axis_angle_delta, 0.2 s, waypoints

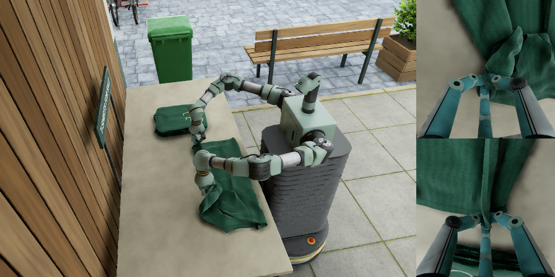R 571 -268 838, 1 0 -100, 97 -26 1, 2, tips 0 -10 144, 8 5 144, -7 4 144. L 590 170 877, -3 -1 -100, -98 -19 3, 1, tips 0 10 145, 5 -5 143, -5 -5 143. Base. Camera 700 1183 2117, -10 -75 -65, -99 17 -4

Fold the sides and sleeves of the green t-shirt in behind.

right position: 0.3 0.0 0.9; rotation: 0.02 0.99 -0.16 0.2; gripper: 2.1; thumb: 0.0 2.2 -1.4; index: -2.7 -1.6 -2.3; middle: 2.6 -1.5 -2.2
left position: 0.3 0.9 2.5; rotation: 0.11 -0.69 0.71 3.6; gripper: 2.1; thumb: 0.0 -2.3 -1.5; index: -2.4 1.6 -2.2; middle: 2.4 1.6 -2.1
base: 0.0 0.0 0.0
